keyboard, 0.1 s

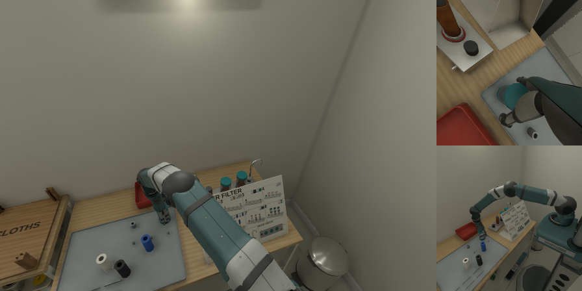R -296 843 585, -28 81 51, 39 58 -71, 94, tips 14 34 125, 26 140 101, 4 145 110. Base. Camera 940, 0 62 78, 100 0 0

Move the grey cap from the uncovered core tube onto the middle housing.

> r1 z2 thumb 0 3 0
